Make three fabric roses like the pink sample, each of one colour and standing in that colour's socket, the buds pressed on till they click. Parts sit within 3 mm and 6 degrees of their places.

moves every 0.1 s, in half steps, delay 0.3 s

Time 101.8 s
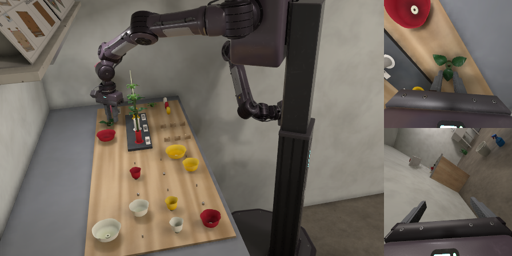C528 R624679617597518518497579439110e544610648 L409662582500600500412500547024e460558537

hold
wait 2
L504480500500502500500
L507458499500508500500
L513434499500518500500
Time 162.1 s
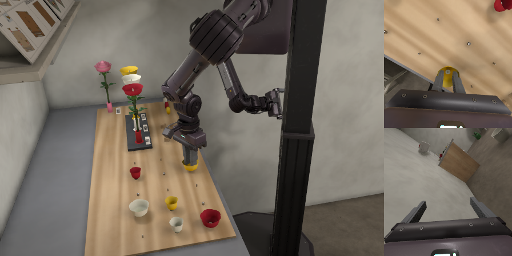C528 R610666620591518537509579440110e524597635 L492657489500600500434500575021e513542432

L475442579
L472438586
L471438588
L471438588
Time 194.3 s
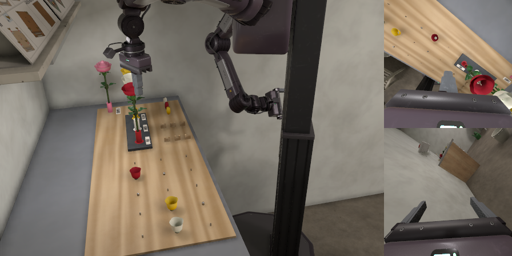C528 R610666620591518537509579440110e524597635 L455606504500600501434500575000e496519443

L535552417e574572458
L533552416e579560468
L533552418e576548476
L532552420e573530481
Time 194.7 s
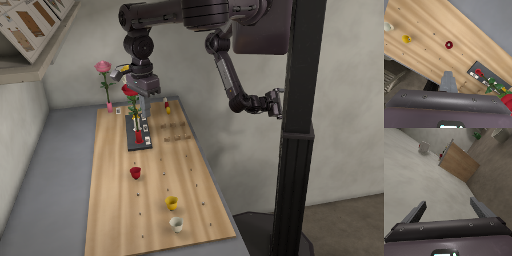C528 R610666620591518537509579440110e524598635 L463619482500600501434500575000e513533432

L533554418e566510487
L533554418e559500490
L531552422
L529548427
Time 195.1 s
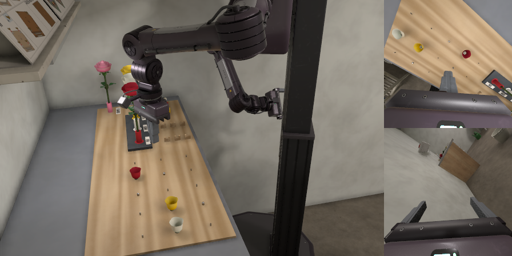C528 R610666620591518537509579440110e525597635 L470631464500600501434500575000e530541428

L526548433
L526546439
L520540454
L514530471499500502500e506502501
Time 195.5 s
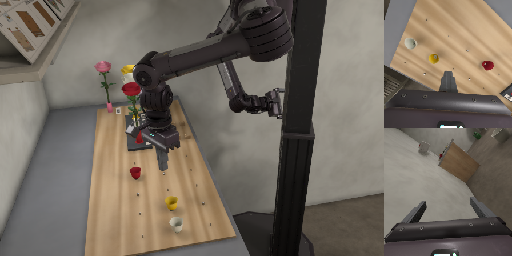C528 R610666620591518537509579440110e524598635 L476643447500600500434500575000e539540427

L507514488e506506501
hold
hold
hold
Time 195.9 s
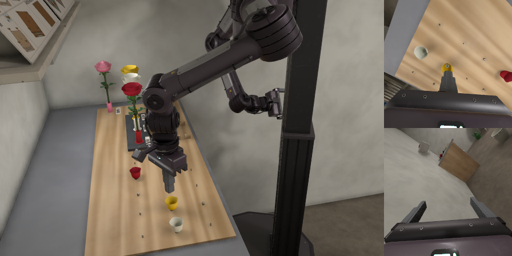C528 R609666620591518537509579440110e524597635 L479650440500600500434500575000e541541427

hold
hold
L503498503
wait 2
L503510503
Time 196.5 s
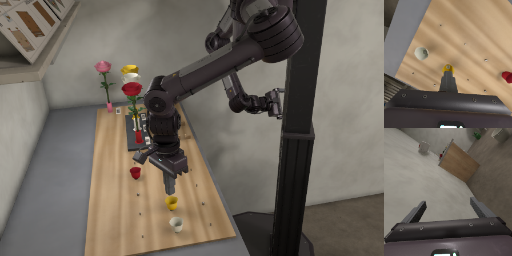C528 R610666620591518537509579440110e524597635 L479649440500600500434500575000e541541427

L503524503
L504528502
L502526501e474492500
L501522503e470488500
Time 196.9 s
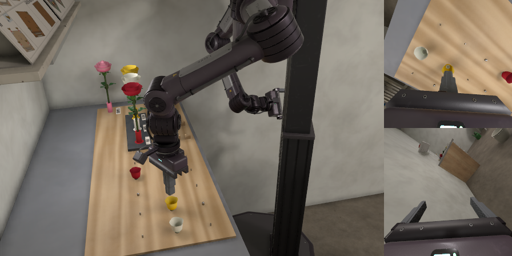C528 R610666620591518537509579440110e524597635 L479651441500600500434500575000e539541427

L503520503500500500510
L504512502500500500509
hold
hold
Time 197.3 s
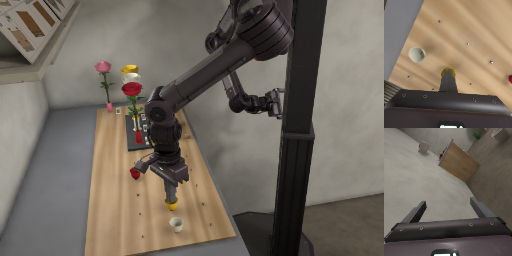C528 R610666620591518537509579440110e524597635 L479657441500600500434500575000e534539427

hold
hold
hold
hold
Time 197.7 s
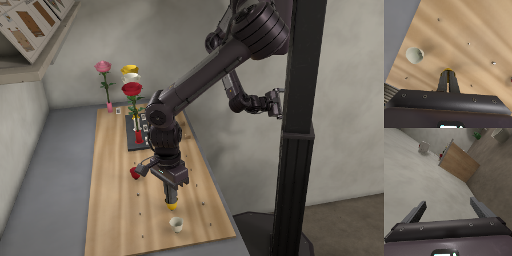C528 R610666620591518537509579440110e524597635 L479659441500600500434500575005e533539427

hold
L501486503
L502474505
L501468518
L498466536
L489460561
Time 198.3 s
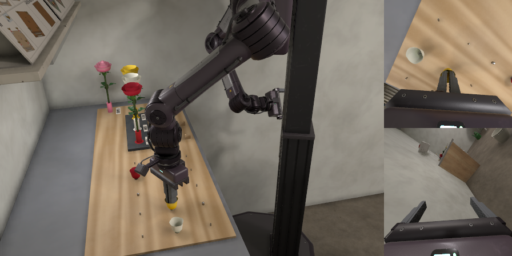C528 R609666620591518537509579440110e524597635 L479657441500600500434500575005e535539427

L488454580
L488450590
L487450592
L486450594
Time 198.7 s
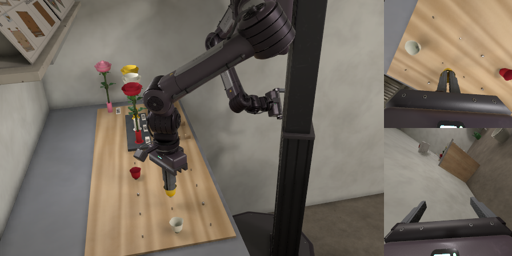C528 R610666620591518537509579440110e524597635 L477647453500600500434500575005e535539427

L488450595
L488452595
L486454594
L486452594
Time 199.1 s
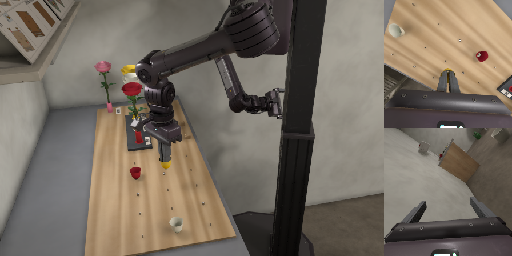C528 R610666621591518537509579440110e524597635 L473637473500600500434500575005e524538428

Re500500500 L488452595e412480539
L487454597
L485452596e412468554
L487454597e413452567
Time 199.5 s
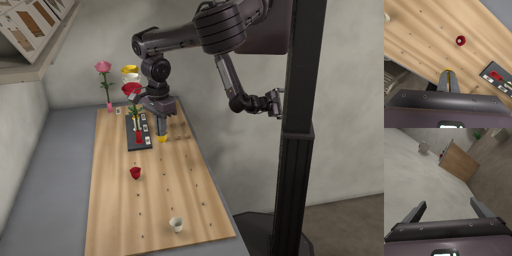C528 R609666620591518537509579440110e524597635 L470628491500600500434500575005e506536434

L485454596e420434577
L483454595e430432583
L483456595e443434589
L482456594e453444591
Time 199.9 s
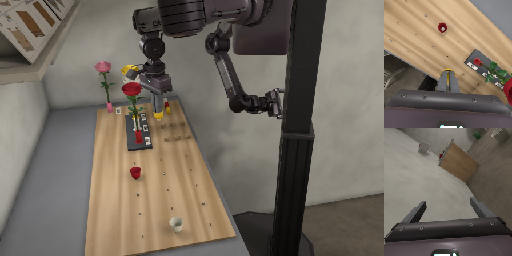C528 R609666621591518537509579440110e524597635 L466617512500600500434500575005e487525449

L480456594e460462589
L476458596e467462593
L475460596e477456595
L473462595e482466592
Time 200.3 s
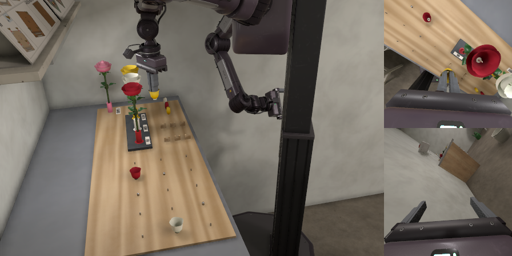C528 R610666621591518537509579440110e525598635 L461607535500600500434500575005e476513468

L469464593
L463470591
L456474588
L448480587
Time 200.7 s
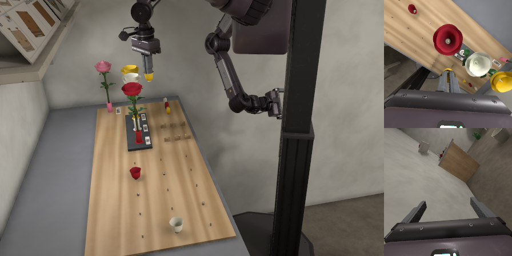C528 R610666621591518537509579439110e525598635 L454599556500600500434500575005e471506488

L443488582
L445496574
L450500561
L465508542
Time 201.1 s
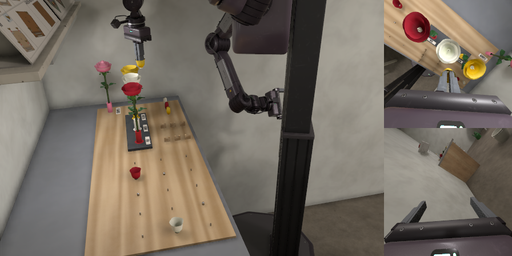C528 R610666621591518537509579439110e525598635 L444595574501600500434501575005e470506509

L480518522
L491524505
L499524497
L502514496
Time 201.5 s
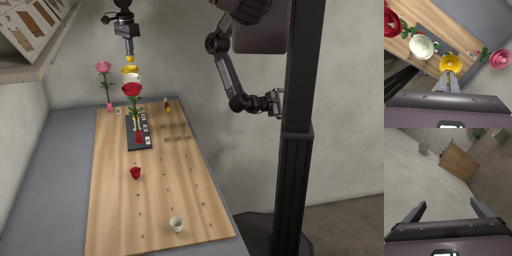C528 R610667621591518537509579439110e525598635 L434597587501600500434501575005e472510524

hold
L503500497
hold
hold
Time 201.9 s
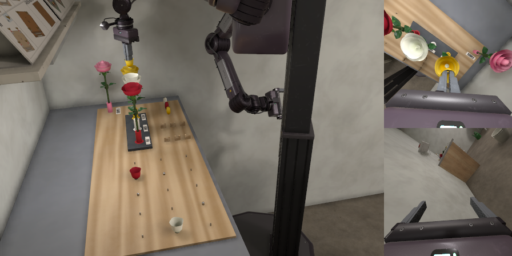C528 R610666621591518537509579439110e525598635 L433600587500600500434500575005e471512524

L502498494
L502500490
L501502487
L502504490e500498500
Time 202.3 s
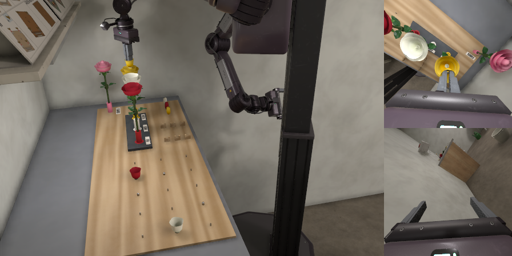C528 R610666621591518537509579439110e525598635 L433600587500600500434500575005e471512524

L502508494
L503508497
L503510497
L501510498
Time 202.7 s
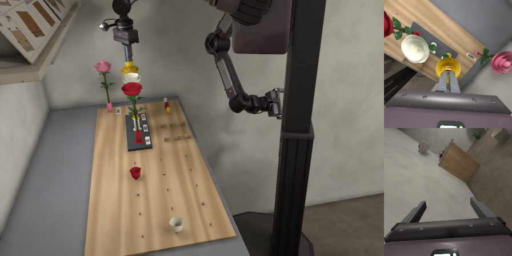C528 R610666621591518537509579439110e525597635 L433601585500600500434500575005e471512522

L500510500
L501508503
L501508503
L501506503
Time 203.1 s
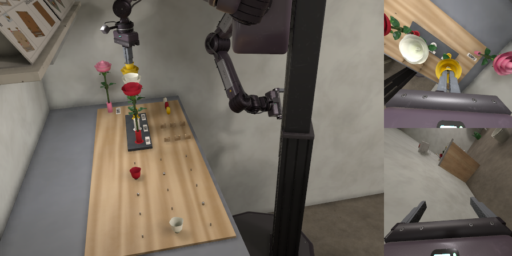C528 R610666621591518537509579439110e525597635 L433604585500600500434500575005e470513523

hold
hold
L502500496
hold
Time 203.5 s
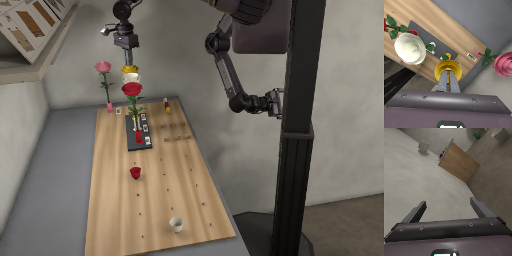C528 R610666621591518537509579439110e525597635 L433605586500600500434500575005e470514524

hold
L503500493
hold
L502498494
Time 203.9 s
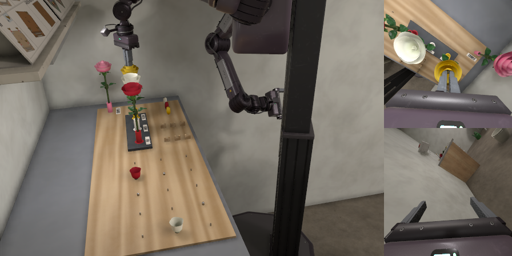C528 R610666621591518537509579439110e525597635 L433606586500600500434500575005e470514524

hold
hold
hold
hold
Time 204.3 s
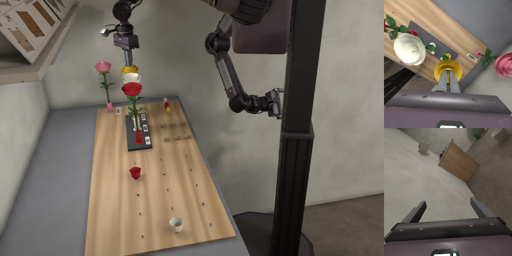C528 R610666621591518537509579439110e525597635 L433606585500600500434500575005e470514523

L503500497500500500495
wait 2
L501498498
L501494498
L503482497
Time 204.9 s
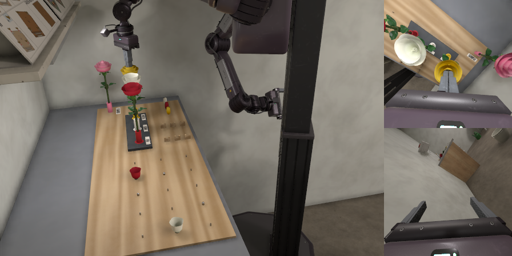C528 R610666621591518537509579439110e525597635 L433606585500600500434500575000e470514523

L502472494
L499470487
L493474471
L482482445
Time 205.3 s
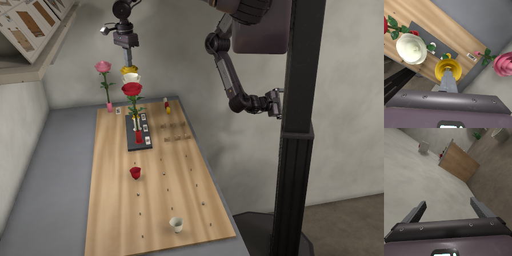C528 R610666621591518537509579439110e525597635 L433602585500600500434500575000e470513523

L472488418
L468494402
L467498395e497488431
L471502394
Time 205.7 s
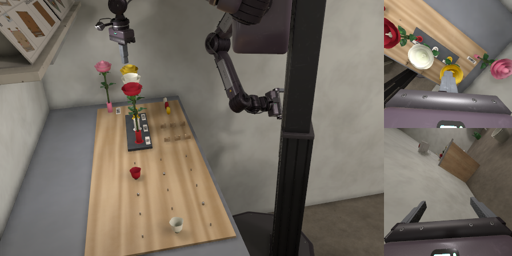C528 R610666621591518537509579439110e525598635 L428598572500600500434500575000e469510514

L480506394
L491512394
L504516393
L515522393
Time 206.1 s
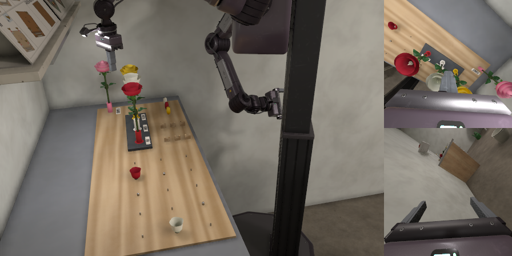C528 R610666621591518537509579439110e525598635 L422600549500600500434500575000e469508496

L524524397e524502419
L530526398e528508419
L535528402e528530414
L539530404
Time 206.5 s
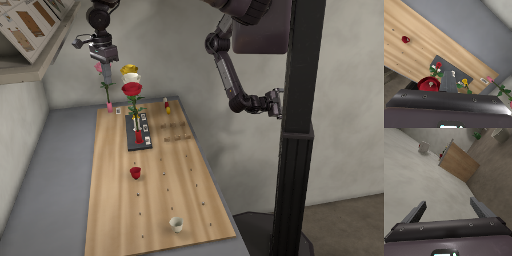C528 R610666621591518537509579440110e525598635 L425605525500600500434500575000e473508477

L541532404
L544532406e549534421
L546532407e554540423
L550532408e557540433
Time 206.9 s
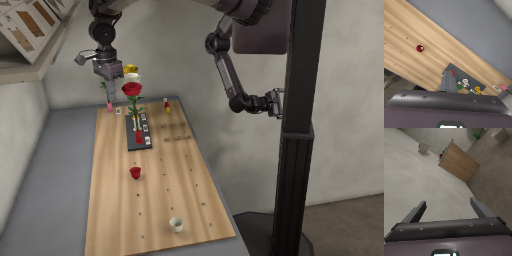C528 R610666620591518537509579440110e525598635 L434612504500600500434500575000e482514458

L551532411e564542436
L550534413e568552442
L552534413e575556447
L554534414e579554453
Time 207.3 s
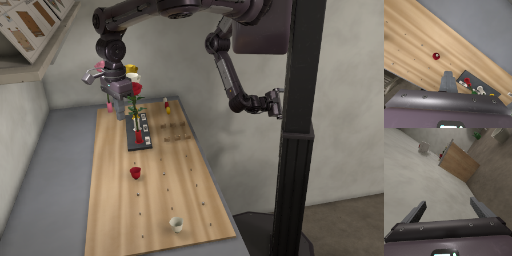C528 R610666620591518537509579440110e525597635 L445620484500600500434500575000e496524441

L555536412
L555536412
L554534414e582530476
L552534413e574516484
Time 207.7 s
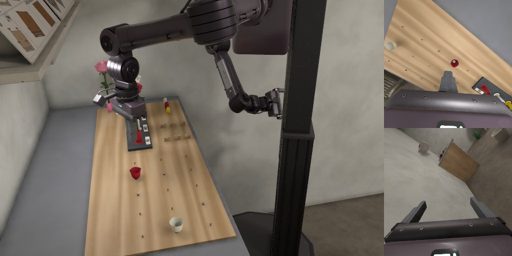C528 R610666620591518537509579440110e524598635 L454627466500600500434500575000e515536431

L552534413e567508490
L550534417e561504494
L548534423e554502497
L547532426e546506500
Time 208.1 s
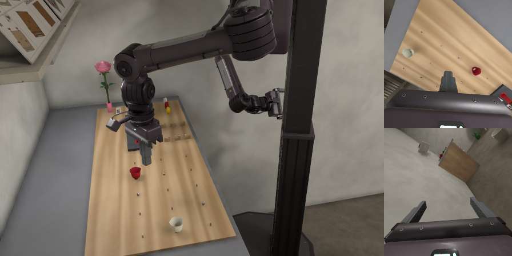C528 R610666620591518537509579440110e525597635 L466635447500600500434500575000e532541427

L543530429e537502500
L542532431e528498501
L541532435e525502502
L533528449e513502501
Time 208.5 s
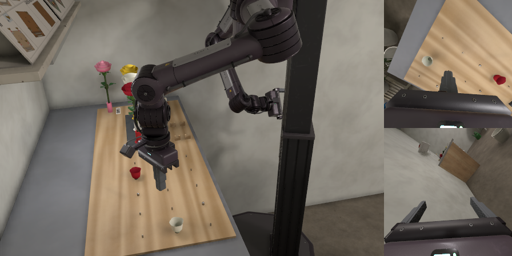C528 R610666620591518537509579440110e524597635 L477643428500600500434500575000e543541427

L523522466
L513510486
hold
hold
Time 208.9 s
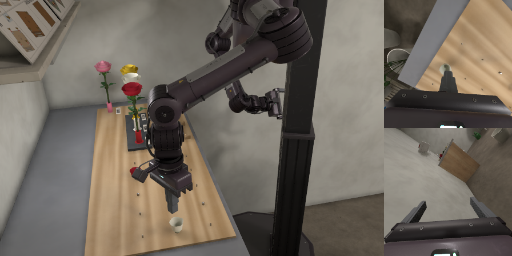C528 R610666620591518537509579440110e524597635 L483650418500600500434500575000e546541427

L504498502
hold
hold
L503498503
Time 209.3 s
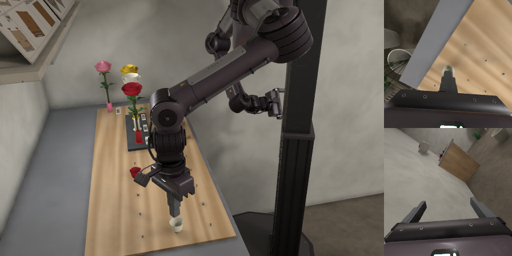C528 R610666621591518537509579440110e524597635 L483650418500600500434500575000e546541427

L504498506
L504496506
hold
hold
hold
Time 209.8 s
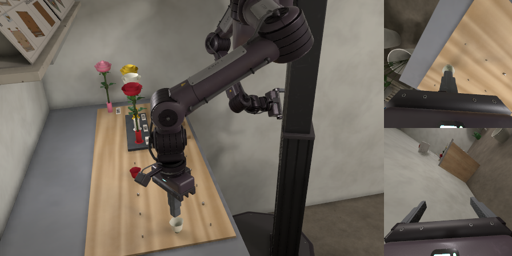C528 R610666620591518537509579440110e524597635 L484649419500600500434500575000e546541428

L501512503
L503526503
L503528503
L501526503
L502524501
